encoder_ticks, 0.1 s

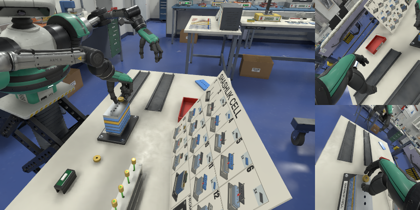R joints 122 39 -110 117 105 -41 0, 416 21 120, 0 -1 -100, 29 96 -1, 29, tips 15 24 124, 24 69 125, 6 69 125, -10 40 65, -22 40 58. L joints 70 102 -46 131 91 -63 23, 413 322 183, 1 -1 -100, -98 20 -1, 77, tips 15 -1 124, 24 -93 126, 6 -93 125, -10 -40 66, -21 -39 60. Torso joints 229. Base. Camera 776 -516 496, -30 78 -54, 93 36 0
3437,2488,796,3375,3240,1577,2049,29,15,24,124,24,69,125,6,69,125,-10,40,65,-22,40,58,2843,3209,1522,3544,3087,1330,2315,77,15,-1,124,24,-93,126,6,-93,125,-10,-40,66,-21,-39,60,229,0,0,2048

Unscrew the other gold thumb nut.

3543,2451,712,3444,3036,1604,2483,29,15,25,124,23,68,125,6,69,125,-10,41,66,-21,40,58,2842,3209,1521,3544,3086,1331,2315,77,15,-1,124,24,-93,126,6,-92,125,-10,-40,66,-21,-39,60,230,0,0,2048
